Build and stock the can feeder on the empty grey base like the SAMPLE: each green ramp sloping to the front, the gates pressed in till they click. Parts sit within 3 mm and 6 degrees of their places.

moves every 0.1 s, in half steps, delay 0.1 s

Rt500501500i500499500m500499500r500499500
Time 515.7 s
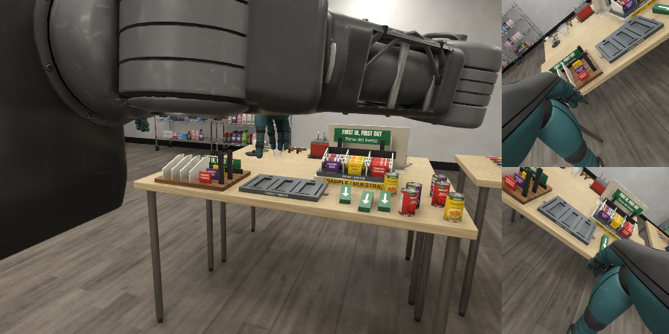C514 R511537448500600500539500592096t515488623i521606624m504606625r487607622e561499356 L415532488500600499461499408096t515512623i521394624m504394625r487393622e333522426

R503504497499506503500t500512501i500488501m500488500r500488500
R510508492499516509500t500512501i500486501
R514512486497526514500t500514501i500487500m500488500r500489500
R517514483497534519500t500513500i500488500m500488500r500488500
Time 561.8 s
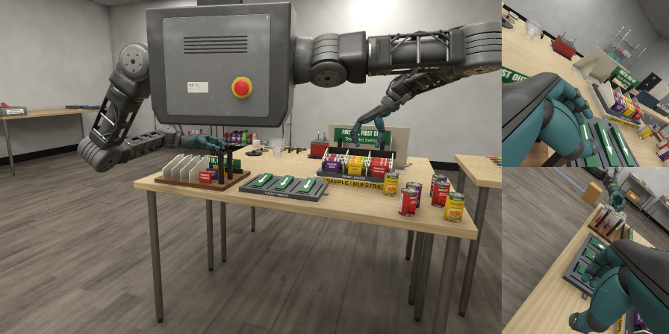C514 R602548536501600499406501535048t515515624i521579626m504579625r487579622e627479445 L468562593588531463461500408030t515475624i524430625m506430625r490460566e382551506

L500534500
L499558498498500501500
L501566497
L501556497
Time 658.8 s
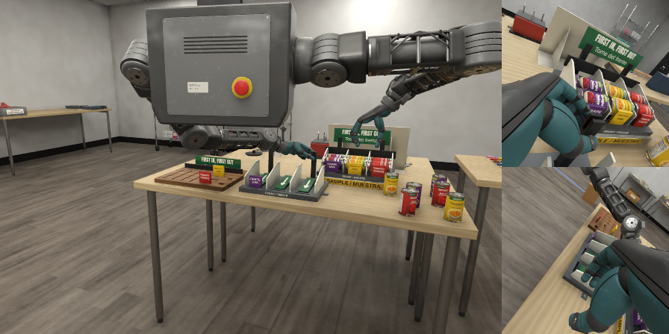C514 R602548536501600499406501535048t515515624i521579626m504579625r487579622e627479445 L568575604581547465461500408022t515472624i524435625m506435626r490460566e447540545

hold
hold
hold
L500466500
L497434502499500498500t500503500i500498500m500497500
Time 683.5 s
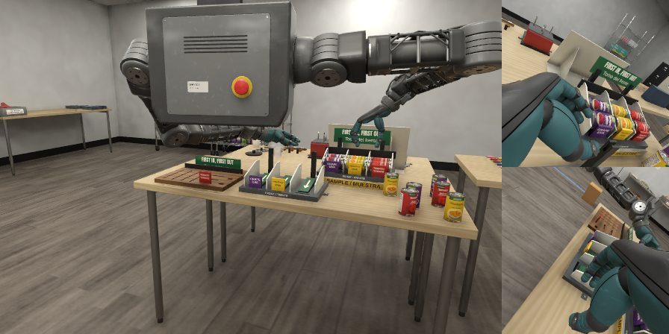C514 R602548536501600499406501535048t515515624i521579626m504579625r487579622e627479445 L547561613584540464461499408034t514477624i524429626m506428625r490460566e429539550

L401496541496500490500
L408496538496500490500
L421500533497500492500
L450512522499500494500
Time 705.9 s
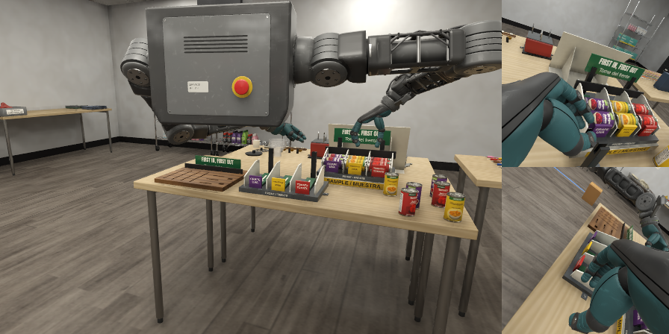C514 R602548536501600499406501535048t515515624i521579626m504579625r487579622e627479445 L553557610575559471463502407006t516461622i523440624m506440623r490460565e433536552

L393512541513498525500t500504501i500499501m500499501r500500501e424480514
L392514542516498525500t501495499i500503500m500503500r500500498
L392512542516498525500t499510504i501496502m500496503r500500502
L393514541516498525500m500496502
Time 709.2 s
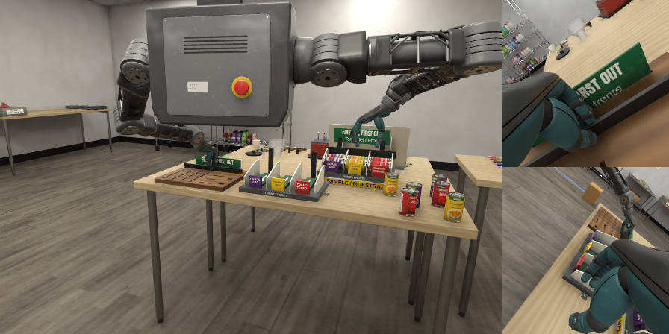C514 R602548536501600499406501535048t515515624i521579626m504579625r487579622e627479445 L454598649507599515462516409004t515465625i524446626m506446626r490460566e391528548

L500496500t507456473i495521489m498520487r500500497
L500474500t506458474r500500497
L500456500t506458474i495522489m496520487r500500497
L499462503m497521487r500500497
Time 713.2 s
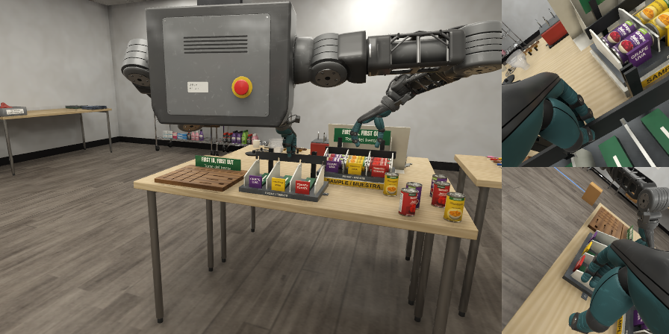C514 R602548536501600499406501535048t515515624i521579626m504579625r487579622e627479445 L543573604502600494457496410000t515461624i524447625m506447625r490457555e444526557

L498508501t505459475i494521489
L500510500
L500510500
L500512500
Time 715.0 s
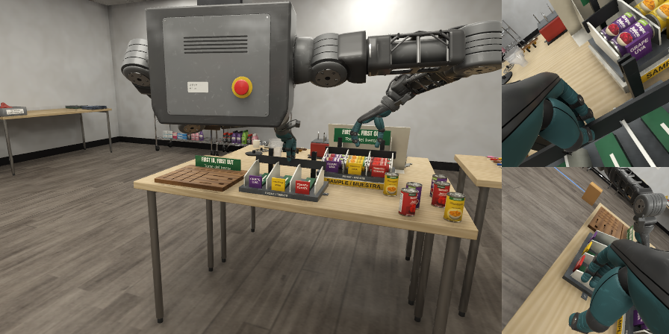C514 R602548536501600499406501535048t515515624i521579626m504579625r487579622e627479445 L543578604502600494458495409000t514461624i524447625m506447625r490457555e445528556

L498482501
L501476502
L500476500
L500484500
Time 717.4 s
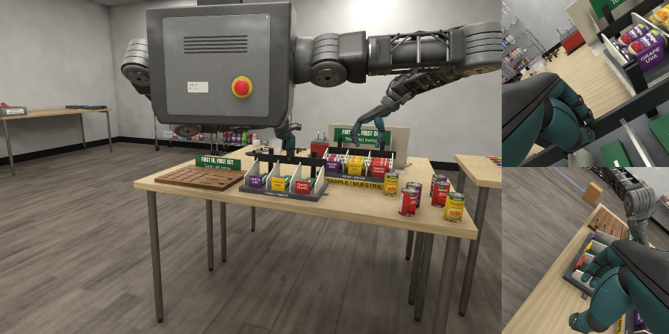C514 R602548536501600499406501535048t515515624i521579626m504579625r487579622e627479445 L543576603506599510465511407000t515461624i523447625m506447625r490457555e442531555

L500512500
L500512500
L500512500
L500512500
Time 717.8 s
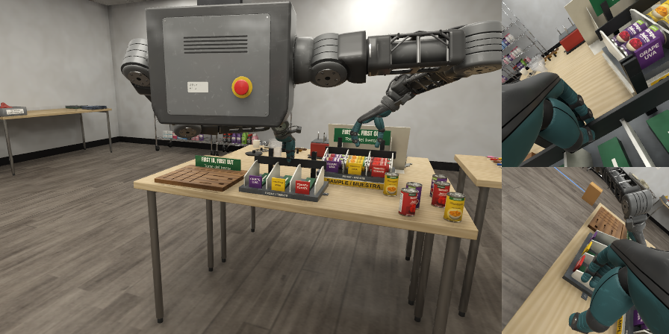C514 R602548536501600499406501535048t515515624i521579626m504579625r487579622e627479445 L543578603506599510465511407000t515461624i523447625m506447625r490457555e442531554

L499516498
L497500499
hold
hold
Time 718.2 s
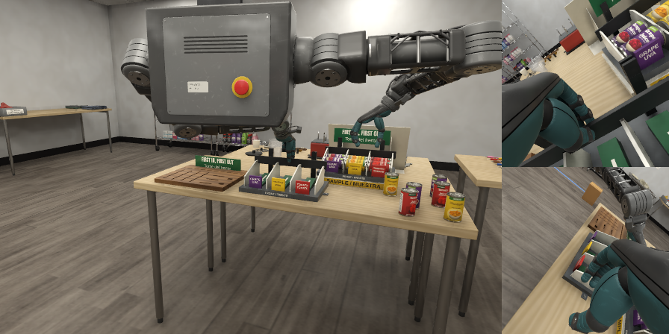C514 R602548536501600499406501535048t515515624i521579626m504579625r487579622e627479445 L543578603506599510465511407000t515461624i523447625m506447625r490457555e442531554

hold
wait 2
L500492500
L500482500
L500476500
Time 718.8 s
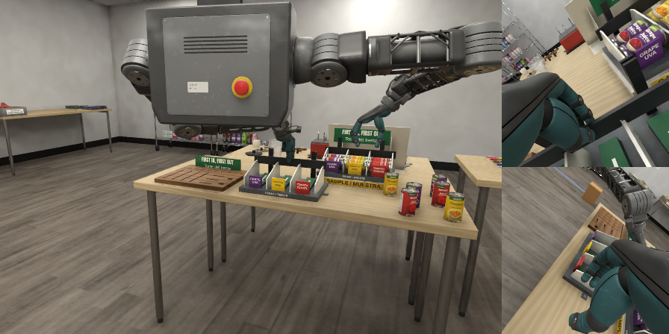C514 R602548536501600499406501535048t515515624i521579626m504579625r487579622e627479445 L543577603506599510465511407000t515461624i523447625m506447625r490457555e442531554

L500476500
L500484500
hold
hold
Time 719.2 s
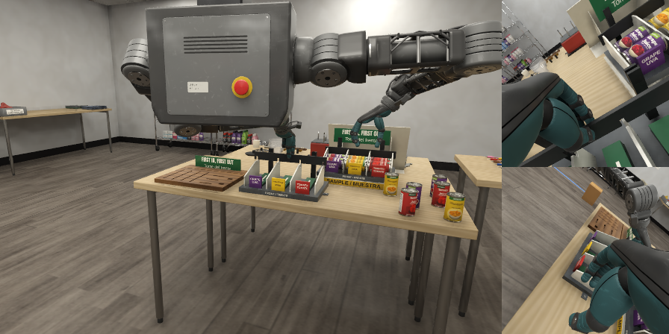C514 R602548536501600499406501535048t515515624i521579626m504579625r487579622e627479445 L543573603506599510465511407000t515461624i523447625m506447625r490457555e442530555

hold
L499500498500502500500
L499500498500504500500
L499500498500504500500
hold
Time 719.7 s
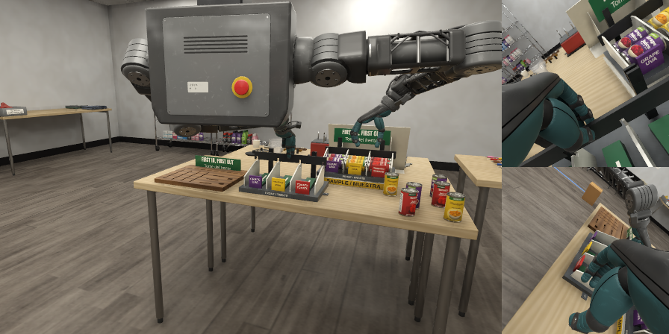C514 R602548536501600499406501535048t515515624i521579626m504579625r487579622e627479445 L543573603506599510464511407000t515461624i523447625m506447625r490457555e441530555

hold
hold
L500500500
L500504500
L500508500
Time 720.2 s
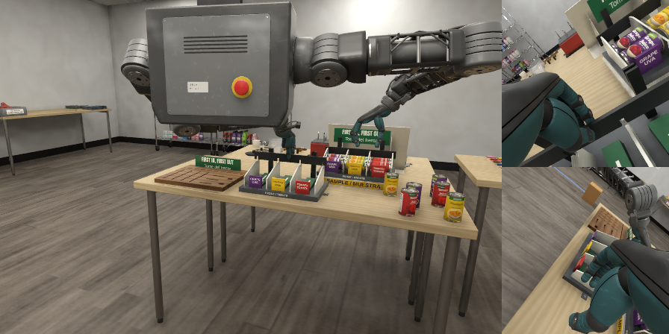C514 R602548536501600499406501535048t515515624i521579626m504579625r487579622e627479445 L543573603506599510463511408000t515461624i523447625m506447625r490457555e441530555

L500512500
L500512500
L500512500
L500512500
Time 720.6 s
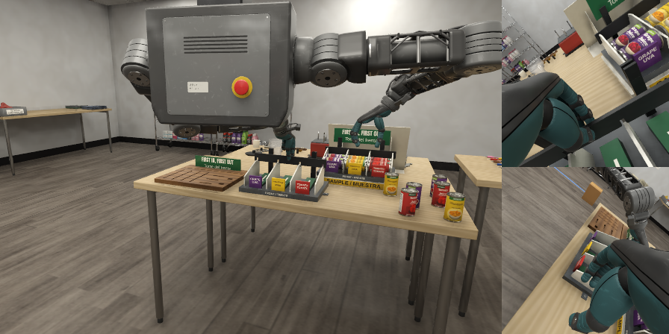C514 R602548536501600499406501535048t515515624i521579626m504579625r487579622e627479445 L543576603506599510463511408000t515461624i523447625m506447625r490457555e441531554

L500512500
L500512500
L500512500
L500512500
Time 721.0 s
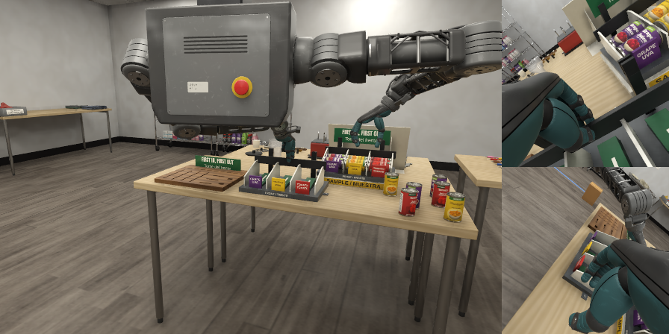C514 R602548536501600499406501535048t515515624i521579626m504579625r487579622e627479445 L543578603506599510463511408000t515461624i523447625m506447625r490457555e441532554

L499514498
L499514498
L501512497
L501512497
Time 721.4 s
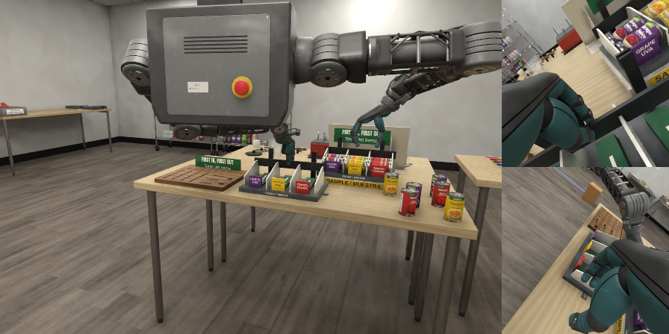C514 R602548536501600499406501535048t515515624i521579626m504579625r487579622e627479445 L543580603506599510463511408000t515461624i523447625m506447625r490457555e441533553

L499510498
L499506498
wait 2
L499500498
hold
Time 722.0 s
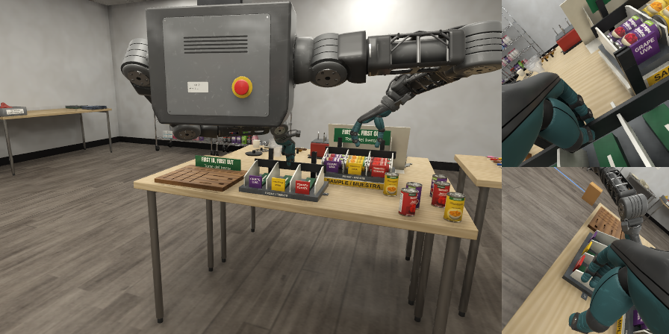C514 R602548536501600499406501535048t515515624i521579626m504579625r487579622e627479445 L543581603506599510463511408000t515461624i523447625m506446625r490457555e442533553

hold
hold
Lt507460476i494523487m498522486
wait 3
Lt504470486i496516492m498516491
Lt501491497i499505498m499505498
Lt499501500i498499500m499499500
Lt499503500i497497500m499497500
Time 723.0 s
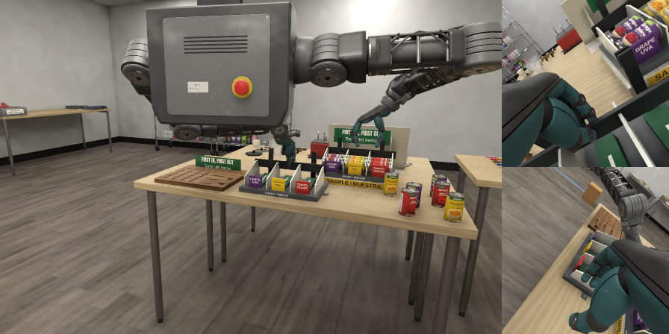C514 R602548536501600499406501535048t515515624i521579626m504579625r487579622e627479445 L543581603506599510463511408000t516462624i528447625m507447625r490457555e442533553

Lt500505500i500495500m500495500r500500501
Lt500507500i499492500m500492500r500502505
Lt500504500i499493500m500494500r500501505
Li499496500m500497500r500501505
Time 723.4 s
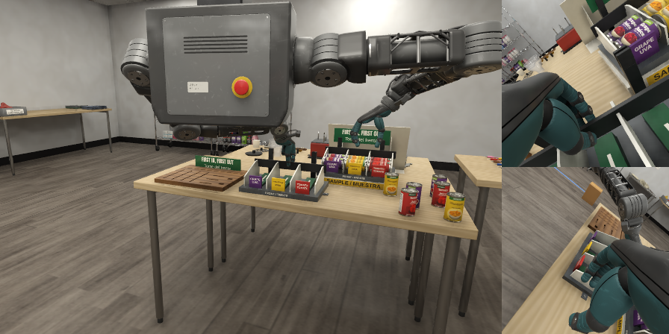C514 R602548536501600499406501535048t515515624i521579626m504579625r487579622e627479445 L543582603506599510463511408015t515469624i524439625m506439625r490458558e441533553

L501492502r500501505
L501462502i500501500r500501505
L499428503
L491404508
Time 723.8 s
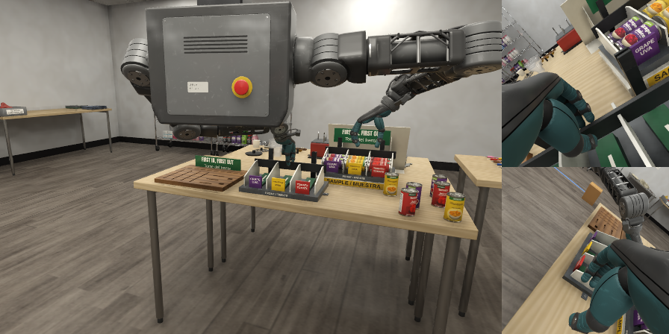C514 R602548536501600499406501535048t515515624i521579626m504579625r487579622e627479445 L543579603506599510463511408017t515469624i524437625m506437625r490459564e441533553

L476404518t500501500i500499500m500499500e478466528
L447428536498502501500
L422462553497502502500
L407496563495500503500
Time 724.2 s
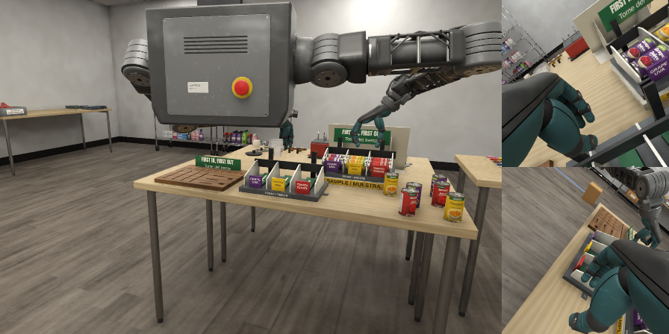C514 R602548536501600499406501535048t515515624i521579626m504579625r487579622e627479445 L538561606506599510463511408018t515470624i524437625m506437625r490459566e437527558

L407514563497500502500
L407524563497500502500
L407526563497502502500e434492501
L405526564497502502500
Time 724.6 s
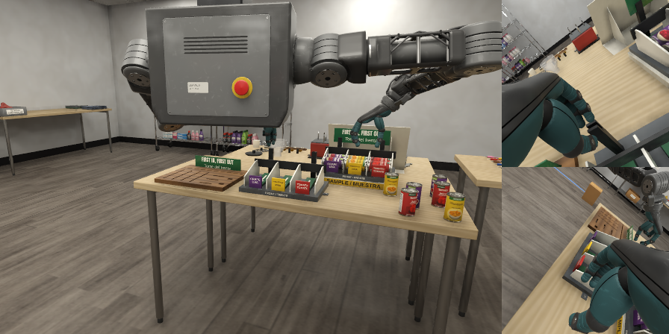C514 R602548536501600499406501535048t515515624i521579626m504579625r487579622e627479445 L520563619505600507462508408019t515470624i524437625m506436625r490459566e423526559

L405524564497500502500
L407526563497500502500
L407526563497500502500
L405526564497500502500
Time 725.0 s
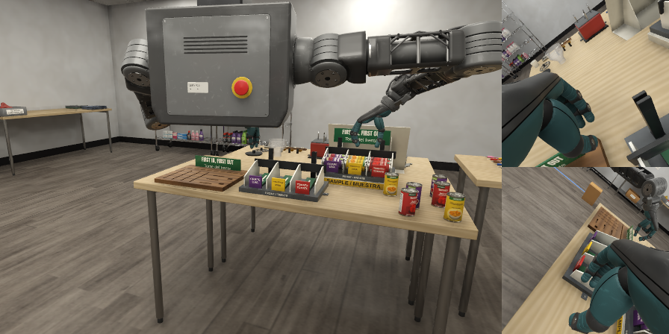C514 R602548536501600499406501535048t515515624i521579626m504579625r487579622e627479445 L501568631503600504461505408019t515470624i524437625m506436625r490459566e412525559

L407524566497500502500
L408526564e475484501
L408526564497500502500
L407524563
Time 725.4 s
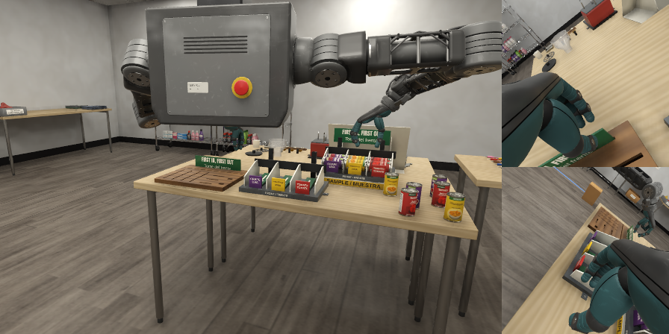C514 R602548536501600499406501535048t515515624i521579626m504579625r487579622e627479445 L480574646502600502461502408019t515470624i524437625m506436625r490459566e405522558

L411524561497500502500
L418524554
L433524547499500503500
L455528530
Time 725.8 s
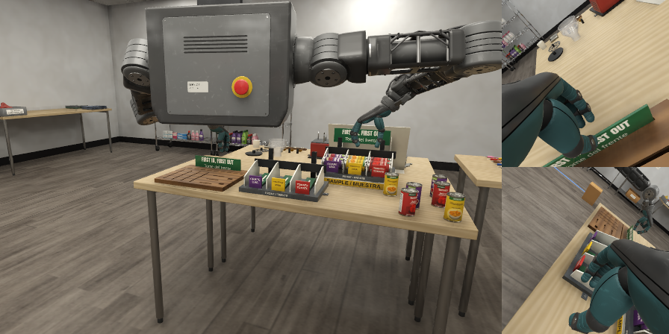C514 R602548536501600499406501535048t515515624i521579626m504579625r487579622e627479445 L465578656501600499461500408019t515470624i524437625m506436625r490459566e405520559

L479530515
L493524504
hold
L500500500500500500500
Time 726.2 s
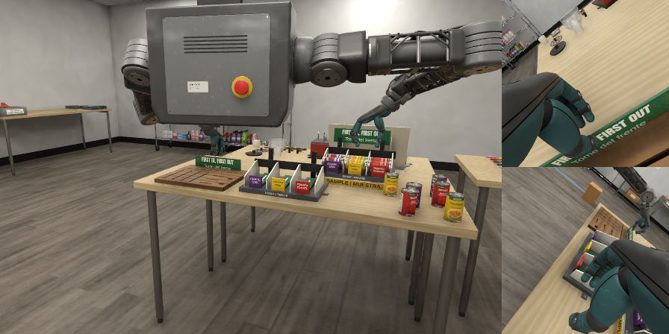C514 R602548536501600499406501535048t515515624i521579626m504579625r487579622e627479445 L458584660500600499461499408019t515470624i524437625m506436625r490459566e407521560

hold
hold
L502510499
L502528499
L502540499
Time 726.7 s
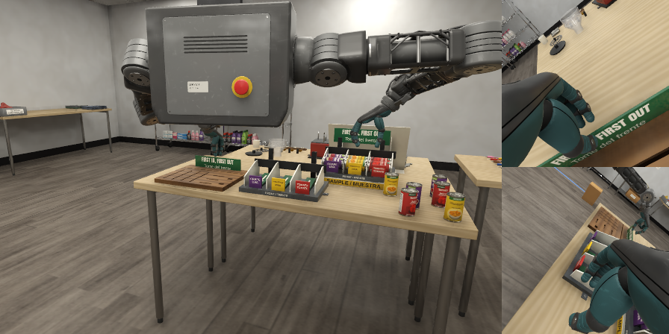C514 R602548536501600499406501535048t515515624i521579626m504579625r487579622e627479445 L458584660500600499461499408019t515470624i524437625m506436625r490459566e407521559

L500542500
L500530500
L500516500
hold
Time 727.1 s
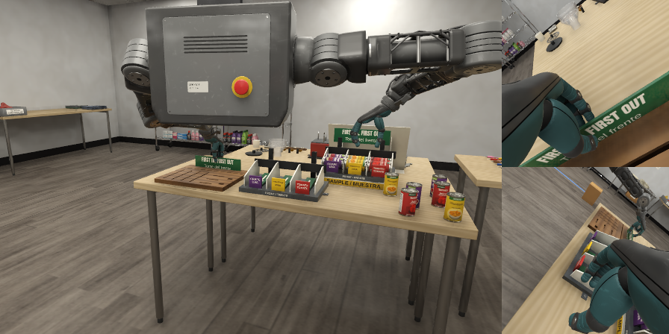C514 R602548536501600499406501535048t515515624i521579626m504579625r487579622e627479445 L459591660500600499461499408019t515470624i524437625m506436625r490459566e411523559

Lt500499500i500501500m500501500
L500500500t500496500i500505500m500505500
Lm500505500
Lt500496500i500505500m500505500
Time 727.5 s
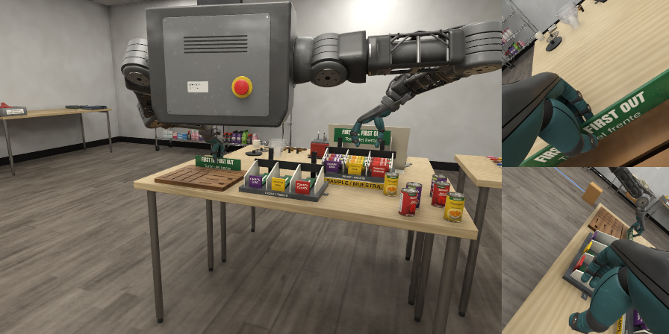C514 R602548536501600499406501535048t515515624i521579626m504579625r487579622e627479445 L459592660500600499461499408014t515468624i524440625m506439625r490459566e411523559

Lt500496500i500505500m500505500
Lt500496500i500505500m500505500
Lt500496500i500506500m500506500
Lt500496500m500505500
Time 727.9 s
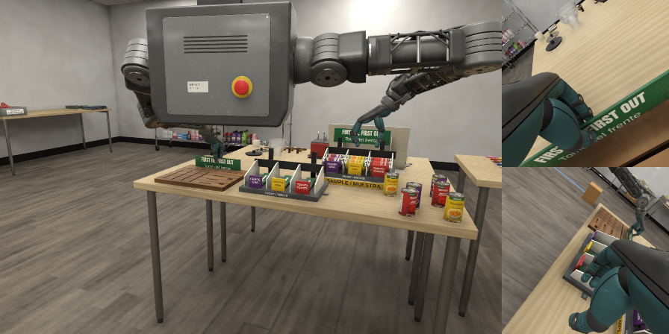C514 R602548536501600499406501535048t515515624i521579626m504579625r487579622e627479445 L459592660500600499461499408003t515463624i524445626m506445626r490459566e411523559

Lt501491497i498505498m499504498
Lt503474488i496512494m499511493r500500498
Lt506460476i495519489m498518487r500500497
L500484500t506459474i495522488m498520486
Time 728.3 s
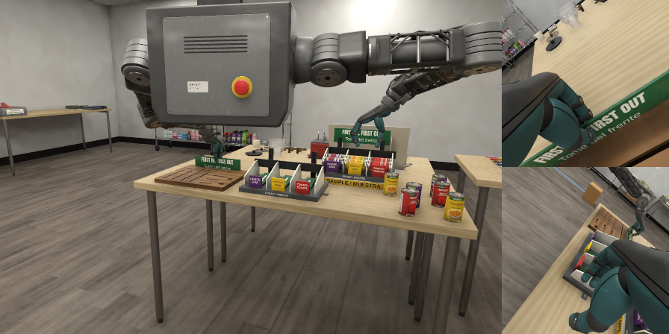C514 R602548536501600499406501535048t515515624i521579626m504579625r487579622e627479445 L459592660500600499461499408000t515461624i523447625m507447625r490459564e411523559

L500460500i495523488m497521486r500500497
L498456501r500500497
L498474501
Lm498522486r500499497
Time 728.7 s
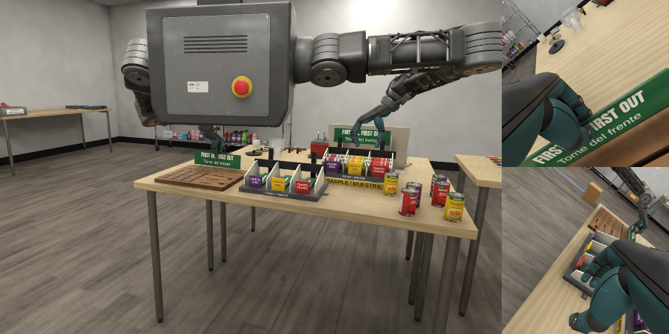C514 R602548536501600499406501535048t515515624i521579626m504579625r487579622e627479445 L458586660500600499461499408000t515459623i523447625m506447625r490459560e408522559

hold
hold
L500462500t506461476r500499498e483482506
L502424499
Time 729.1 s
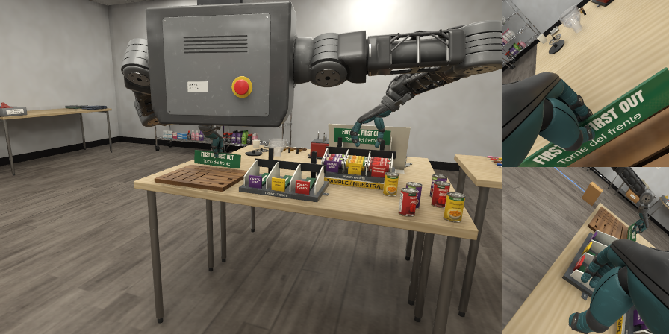C514 R602548536501600499406501535048t515515624i521579626m504579625r487579622e627479445 L459584660500600499461499408000t515459623i523447626m506447625r490458558e407521560

L504390500
L515392493
L543406478500502500500
L571432463
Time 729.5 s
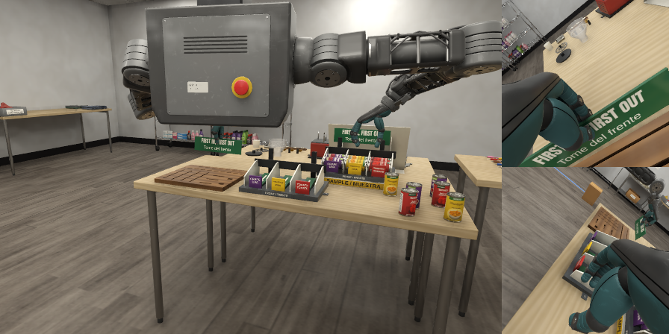C514 R602548536501600499406501535048t515515624i521579626m504579625r487579622e627479445 L462563659500600500461500408000t515459623i523447626m506447625r490457557e402515561

L591458450502502499500
L603472445502500496500
L604480444e525502506
L604480444502500499500
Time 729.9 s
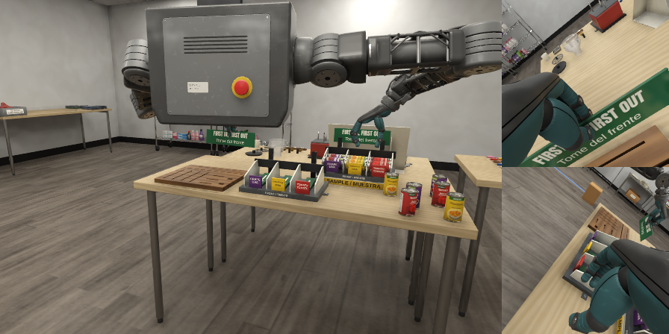C514 R602548536501600499406501535048t515515624i521579626m504579625r487579622e627479445 L479557650501600501460501408000t515459623i523447626m506447625r490457557e404515561

L603480445503502498500
L604480444
L603482445501502497500
L604480444503500498500
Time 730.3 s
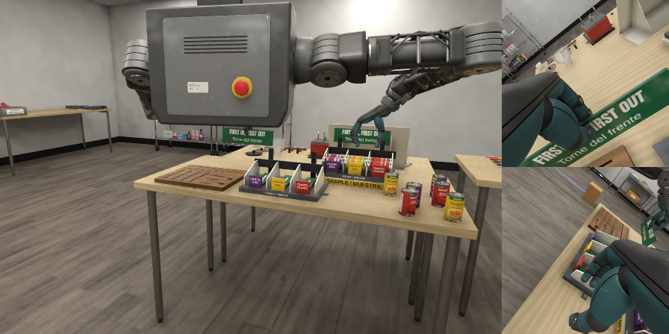C514 R602548536501600499406501535048t515515624i521579626m504579625r487579622e627479445 L502553637502600503460504409000t515459623i523447626m506447625r490457557e415516563

L603480445503500498500
L604480444503502498500e563494506
L603480445
L603480445503500498500
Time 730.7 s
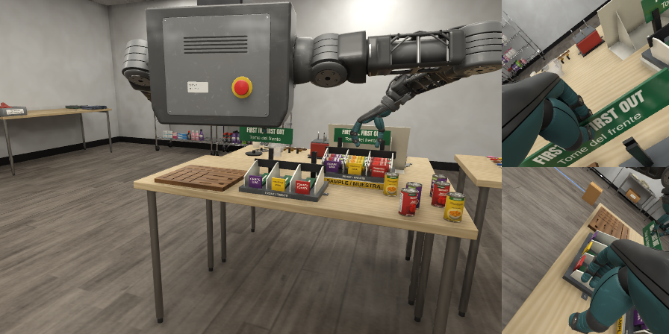C514 R602548536501600499406501535048t515515624i521579626m504579625r487579622e627479445 L520549627504600505459506409000t515459623i523447626m506447625r490457557e424516564

L603482445
L601486446502500496500
L586504453
L567530463502502499500e551504487
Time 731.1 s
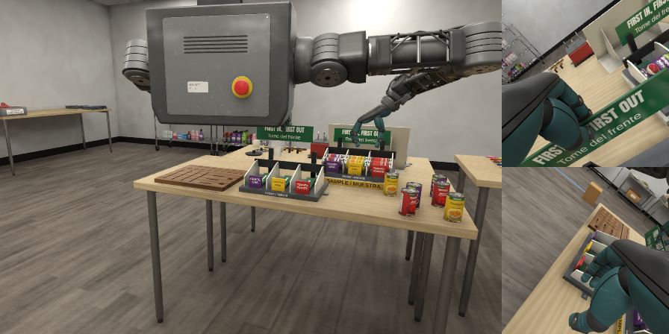C514 R602548536501600499406501535048t515515624i521579626m504579625r487579622e627479445 L540546617505600507459508409000t515459623i523447626m506447625r490457557e439515564

L538546478
L515544493t505462477i494524487r500499499
L500528500
L498512501
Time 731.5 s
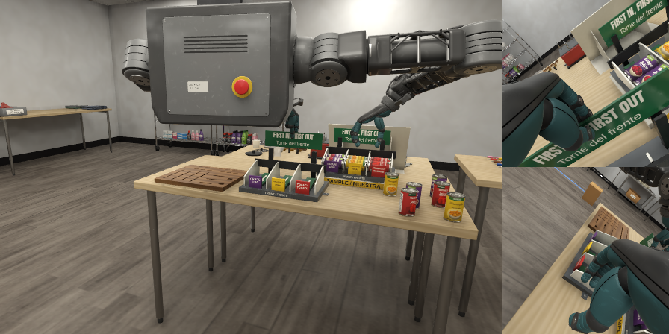C514 R602548536501600499406501535048t515515624i521579626m504579625r487579622e627479445 L547554613505600507459509409000t515459623i524447625m506447625r490457556e447517561

L500500500502500499500
hold
hold
L500500500
